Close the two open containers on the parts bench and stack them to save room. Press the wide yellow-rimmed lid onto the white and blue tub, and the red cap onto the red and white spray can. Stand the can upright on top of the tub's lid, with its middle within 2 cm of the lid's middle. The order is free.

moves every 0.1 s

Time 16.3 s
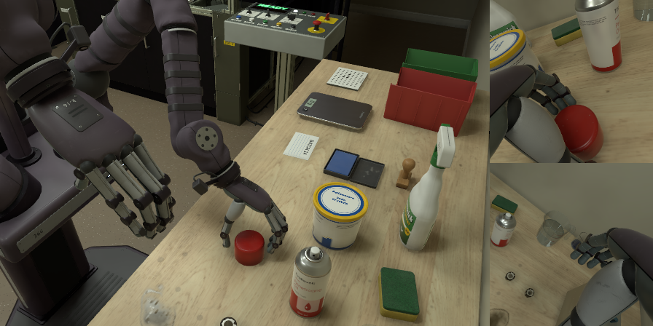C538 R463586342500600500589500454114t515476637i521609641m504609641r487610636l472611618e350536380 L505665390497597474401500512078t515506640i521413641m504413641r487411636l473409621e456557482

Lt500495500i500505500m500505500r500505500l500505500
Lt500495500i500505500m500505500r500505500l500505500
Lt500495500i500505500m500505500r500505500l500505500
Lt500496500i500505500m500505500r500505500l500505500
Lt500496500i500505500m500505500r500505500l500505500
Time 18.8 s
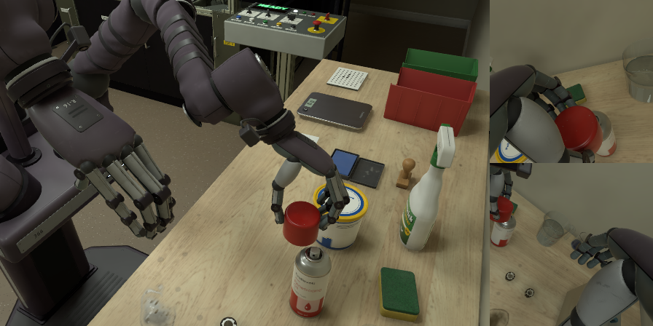C538 R463586341500600500589500454114t515476637i521609641m504609641r487610636l472611618e350536380 L526620367496597475401499513055t515493640i521424641m504423641r488430636l473427621e454560467

L523498476
L512498487
hold
hold
hold
hold
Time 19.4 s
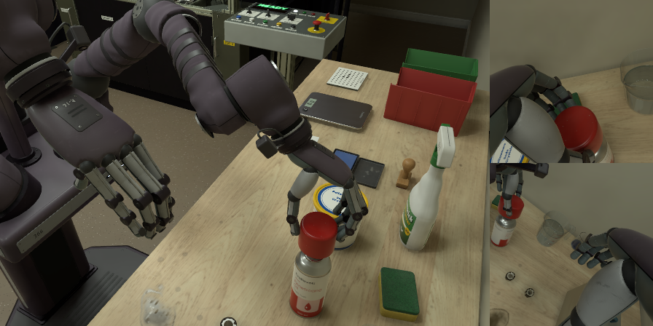C538 R463585342500600500589500454114t515476637i521609641m504609641r487610636l472611618e350536380 L532620360497597474401500512055t515493640i521424641m504423641r488430636l473427621e456567459

L499510501e505504502
L498521501
L497528501
L498526501
L498521501
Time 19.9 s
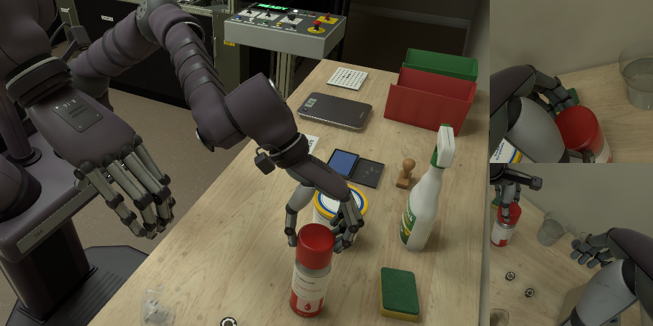C538 R463586341500600500589500454114t515476637i521609641m504609641r487610636l472611618e350536380 L532628360497597474401500512056t515494640i521423641m504423641r488429636l473427621e458568460

L499518501r500502500
L499515501
L499513501
L498513501
hold
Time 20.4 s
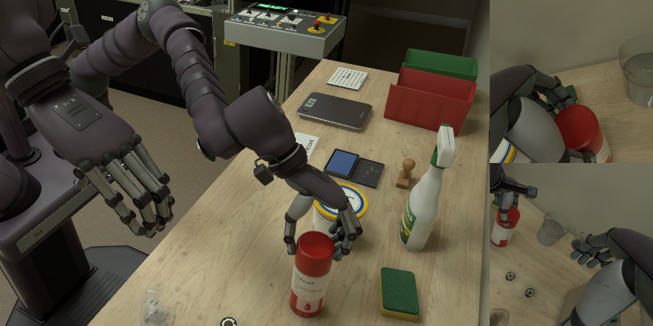C538 R463585342500600500589500454114t515476637i521609641m504609641r487610636l472611618e350536380 L532632360498596473401501512058t516494640i521422641m503422641r487429636l473427621e458569460

hold
hold
L498505501
R500499501 L498499501
L498495501
L498493500
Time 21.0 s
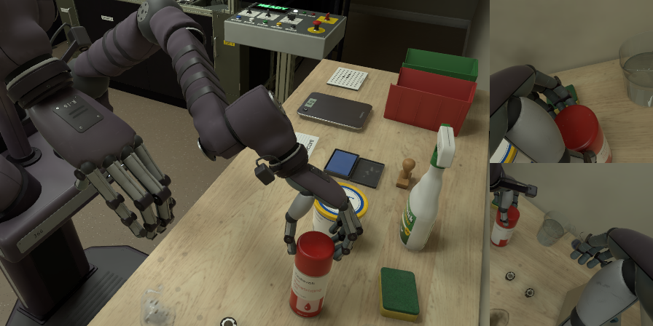C538 R463586341500600500589500454114t515476637i521609641m504609641r487610636l472611618e350536380 L532632360497596474401500512058t517495640i521422641m503421641r487429636l473427621e458569460

L498492501
hold
hold
L499497501
hold
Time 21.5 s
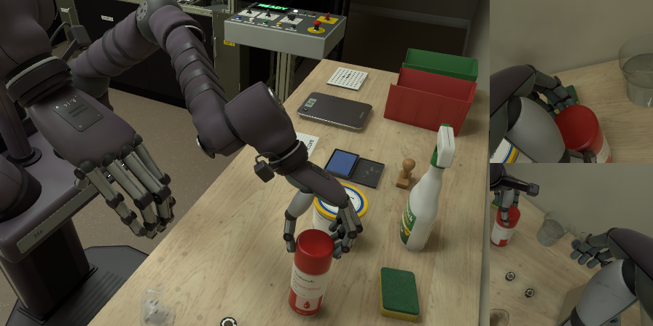C538 R463585342500600500589500454114t515476637i521609641m504609641r487610636l472611618e350536380 L532631360497597474401500512058t516495640i521422641m503421641r487429636l473427621e458569459

hold
hold
L499501501t500489499i500507499m500505499r500501500
L499503501t501500500i500500501m500501500r500501500
Lt500502500i500498500m500498500r500498500l500498500
L500502502t500504500i500496500m500496500r500496500l500495500
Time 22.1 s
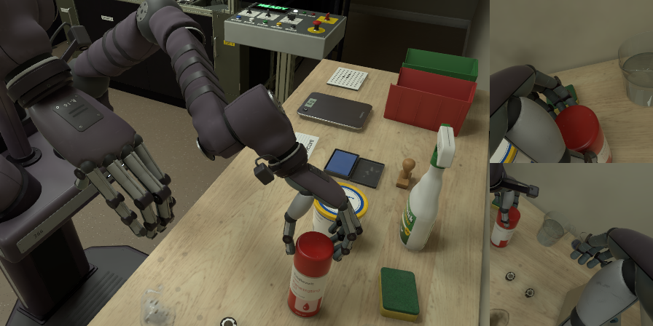C538 R463586342500600500589500454114t515476637i521609641m504609641r487610636l472611618e350536380 L532632360497597474401500512062t517497640i521420642m503420641r487429636l473427621e458569459

L500512503495500501500t499510499i500490499m500490499r500484500l500484500
L501526504490500501500t499515498i500487499m501487499r501485500l500480500
L502535505486500502500t498511499i500491499m501491499r500485500
L501534505486500502500t499503500i500497500r500491499l500493500e509502515
L499523503t499498501l500498500
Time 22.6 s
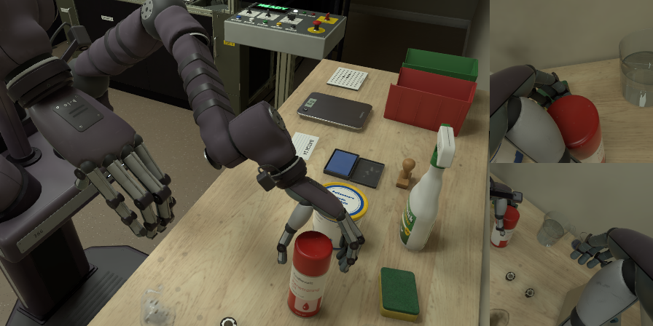C538 R463586342500600500589500454114t515476637i521609641m504609641r487610636l472611618e350536380 L532641360496592462401500512089t515511639i521407641m504407640r487409636l473405621e460568464

L499512502495500501500
hold
hold
hold
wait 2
L497499502t500496500i500504500m500505501r500505500l500504500
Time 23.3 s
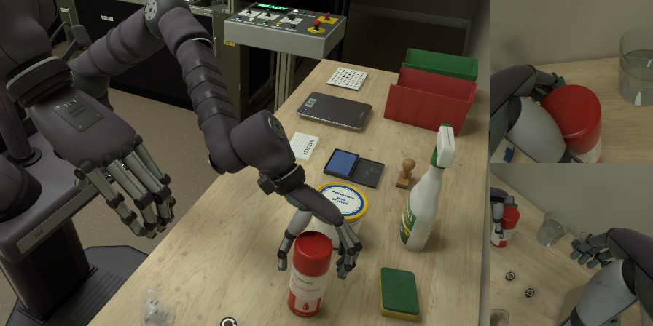C538 R463586342500600500589500454114t515476637i521609641m504609641r487610636l472611618e350536380 L532644360495591458401500512087t515509640i521408641m504407640r487407636l473404621e461569465

L495499502
Lt500496500i500504500m500505500r500505500l500504500
Lt500496500i500504500m500505500r500505500l500504500
Lt500496500i500505500m500505500r500505500l500504500
Lt500496500i500505500m500505500r500505500l500504500
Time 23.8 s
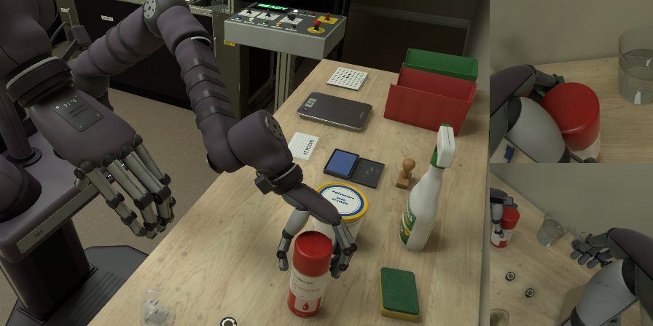C538 R463586342500600500589500454114t515476637i521609641m504609641r487610636l472611618e350536380 L531644360495591458401500512073t515503640i521414641m504415641r487415636l473411621e460568465

Lt500496500i500505500m500505500r500505500l500504500
Lt500496500i500505500m500505500r500505500l500504500
Li500505500m500505500r500505500l500504500
Lt500497500i500505500m500500499r500505500l500504500
Lt500500499i500501500m500501500r500505500l500507500
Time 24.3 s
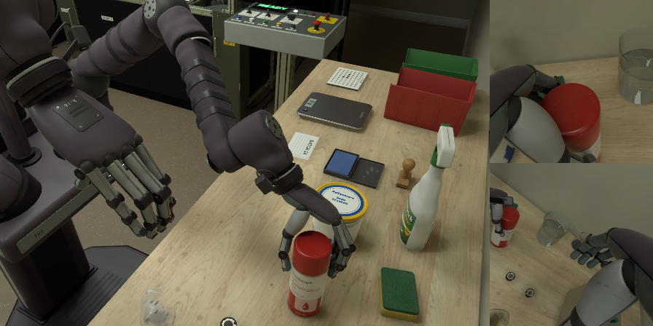C538 R463586342500600500589500454114t515476637i521609641m504609641r487610636l472611618e350536380 L531644360495591458401500512063t515498640i521421641m504420641r487424636l473418621e460568465

L499497501t500492500i500504499m500503499
L498487502t501485500i500508498m500506499
L499473502t501480500i500511498m500507499
L499456501
L500444502t502479498i499513498m500509498r500503500l500503500
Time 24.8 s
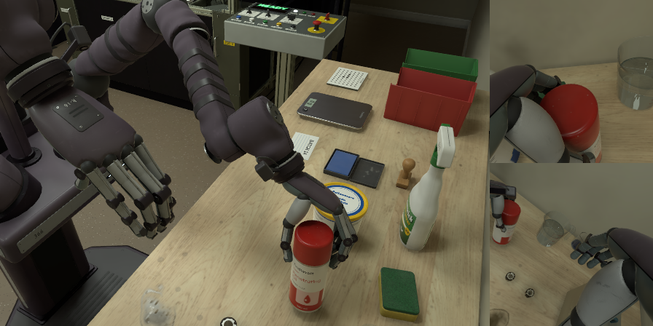C538 R463586342500600500589500454114t515476637i521609641m504609641r487610636l472611618e350536380 L531638361495591458401500512060t514496640i521422641m504421641r487426636l473423621e459566466

L503438508
L506438515m500510498
L512444528t501480498r500502500
L517453538e502491526
L523465549
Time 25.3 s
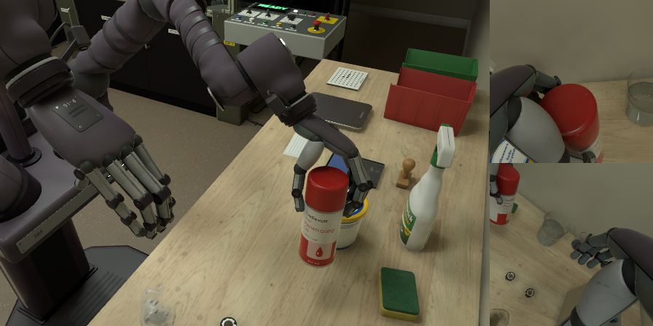C538 R463585342500600500589500454114t515476637i521609641m504609641r487610636l472611618e350536380 L536613370495591458401500512059t516496640i521421641m504421641r487428636l473426621e457561473

L526475554
L527482557
L527486558t500480498r501503499
L527489557
L526493555
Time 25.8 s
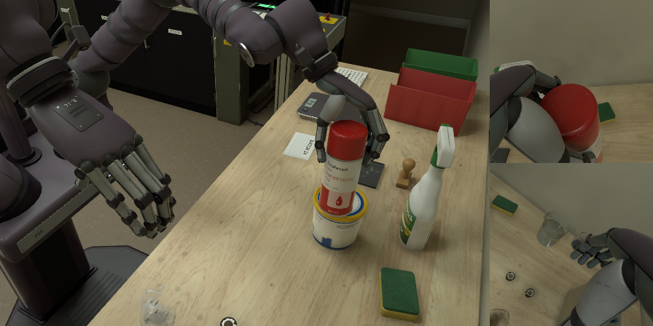C538 R463586342500600500589500454114t515476637i521609641m504609641r487610636l472611618e350536380 L548606393495591458401500512059t516496640i521422641m504421641r488428636l473426621e458558487

L521500546
L515506535
L508507520
hold
hold
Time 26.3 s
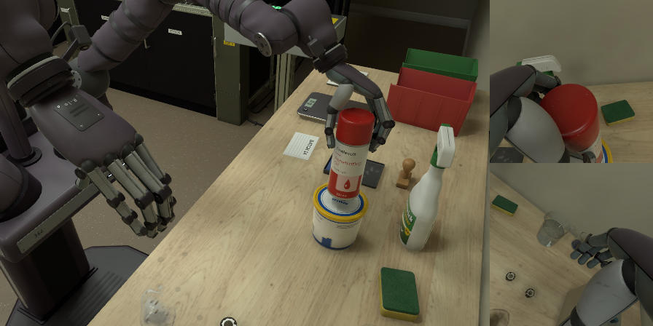C538 R463585342500600500589500454114t515476637i521609641m504609641r487610636l472611618e350536380 L553608405495591458401500512059t515496640i521422641m504421641r488428636l473426621e458558494

hold
hold
L499506503e503503503
L499514505e503503505
L499519505e503503505
L498518503t499480498m501509498r500502500
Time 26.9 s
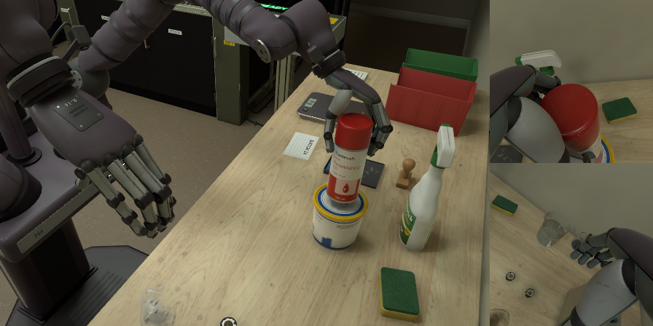C538 R463585342500600500589500454114t515476637i521609641m504609641r487610636l472611618e350536380 L553612406495591458401500512059t515496640i521422641m504421641r488428636l473426621e459558495

L498513502
L498509501
L499504501
hold
hold
hold
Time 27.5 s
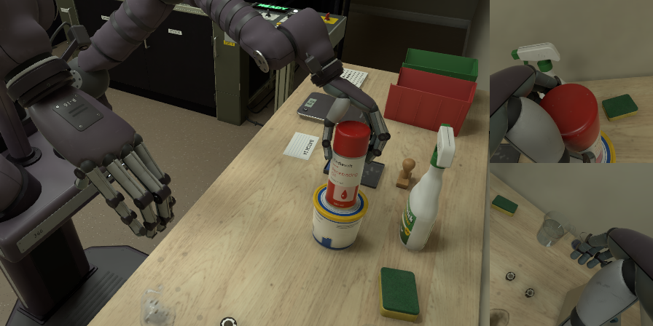C538 R463586342500600500589500454114t515476637i521609641m504609641r487610636l472611618e350536380 L553616406495591458401500512059t515496640i521422641m504421641r487428636l473426621e459558495

L499502501t499490499i500507499m500505499r500501500
Lt499500500i500501500m500501500r500499500
Lt500502500i500498500m500498500r500498500l500498500
Lt499504500i500496500m500496500r500496500l500495500
Lt499510499i500490499m500490499r500486500l500483500
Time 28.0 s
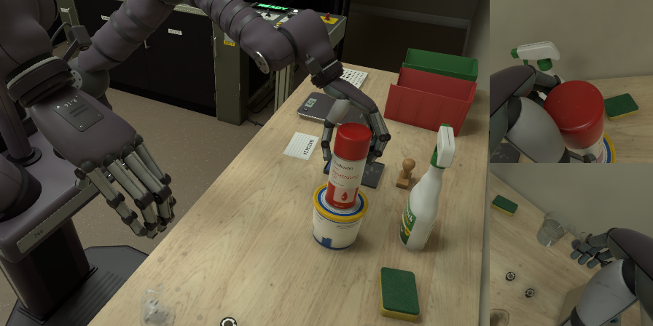C538 R463586342500600500589500454114t515476637i521609641m504609641r487610636l472611618e350536380 L553617406495591458401500512065t515498640i521419641m504419641r487426636l473424621e459559495

L499499501t500520499i499477499m500480499r500479501l500473500
Lt500515499i499484499m500484499r500482501
Li500492500m500492500r500487499l500490499
Li500501500
Lr500496499
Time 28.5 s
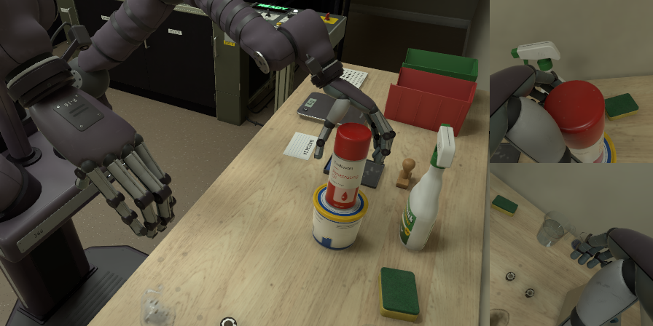C538 R463585342500600500589500454114t515476637i521609641m504609641r487610636l472611618e350536380 L553617406495591458401500512101t515516639i521400640m504400641r487401636l473397621e459559495

hold
Lt500499500
L499492503
L500479509
L501465516
L501454521
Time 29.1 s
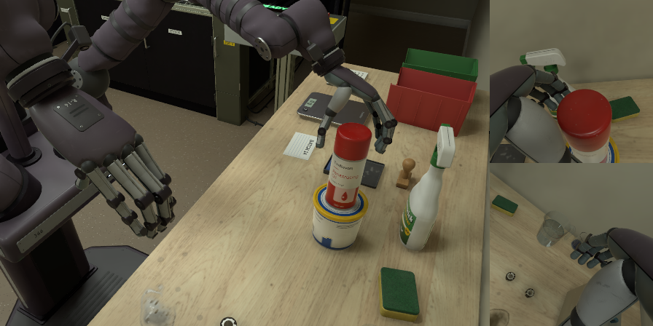C538 R463586342500600500589500454114t515476637i521609641m504609641r487610636l472611618e350536380 L554610409495591458401500512100t515515639i521401640m504401641r487400636l473397621e458558497

L501448524
L502446525
L499446527
L493448528
L481454529e483487517
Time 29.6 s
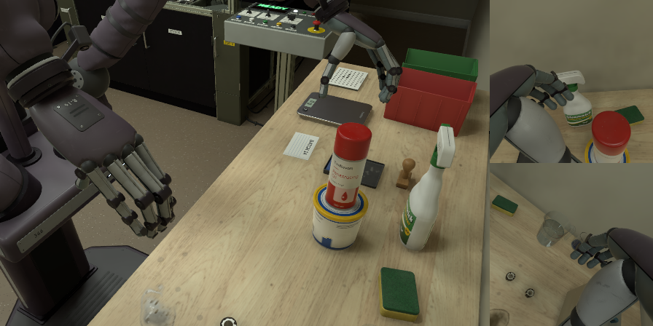C538 R463586342500600500589500454114t515476637i521609641m504609641r487610636l472611618e350536380 L553588420495591458401500512100t515515639i521401640m504401641r487400636l473397621e454554500

L469463529
L462475527
L460485522
L468492516
L480496509
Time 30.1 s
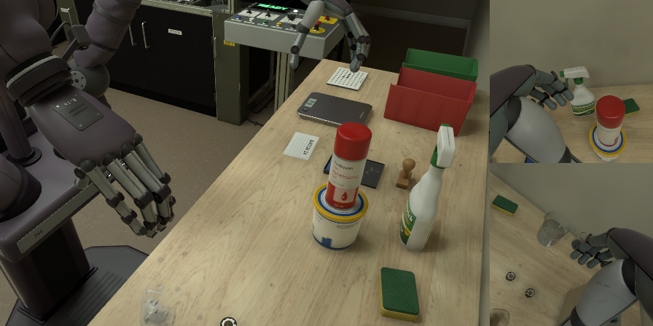C538 R463585342500600500589500454114t515476637i521609641m504609641r487610636l472611618e350536380 L539579430495591458401500512100t515515639i521401640m504401641r487400636l473397621e441545510

hold
hold
hold
hold
hold
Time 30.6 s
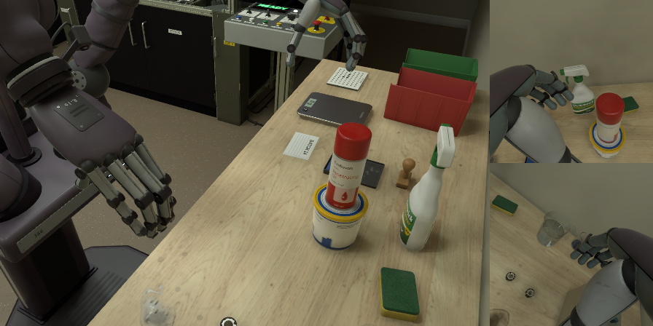C538 R463586342500600500589500454114t515476637i521609641m504609641r487610636l472611618e350536380 L538579430495591458401500512100t515515639i521401640m504401641r487400636l473397621e439544511

hold
hold
hold
hold
hold
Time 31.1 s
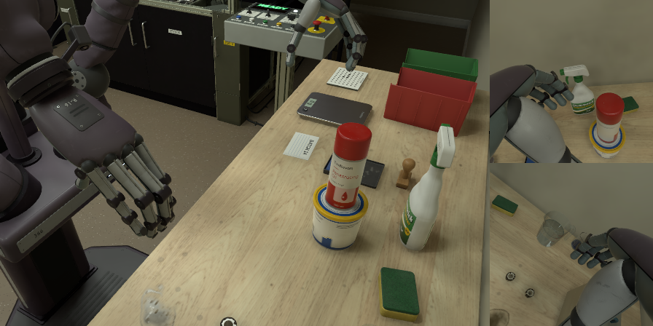C538 R463585342500600500589500454114t515476637i521609641m504609641r487610636l472611618e350536380 L538579430495591458401500512100t515515639i521401640m504401641r487400636l473397621e439544511

done
